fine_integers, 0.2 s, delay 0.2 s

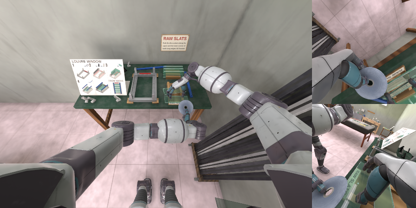R 682 -172 50, -21 0 -98, -11 99 3, 88, tips 21 3 153, 34 111 155, 9 111 153. L 562 -250 -12, 100 -6 -7, 7 -2 100, 2, tips 22 -42 154, 33 -67 154, 8 -63 153. Base. Head 0 54. Camera 110 0 728, 58 0 -81, 0 -100 0
68196,-17241,4974,1644,-29301,-206,8770,2064,272,15301,3359,11068,15473,946,11096,15324,56193,-25013,-1217,13015,12071,11434,215,2201,-4241,15393,3324,-6709,15431,781,-6283,15347,0,0,0,15,9508

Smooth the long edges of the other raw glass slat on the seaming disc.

67883,-17461,2963,1637,-29063,-493,8538,2181,502,15357,3352,11033,15469,936,11117,15427,56684,-14701,-1969,13374,12237,11335,0,2637,-7671,14090,3042,-5315,14893,769,-5244,14747,5,-18,1,16,9505
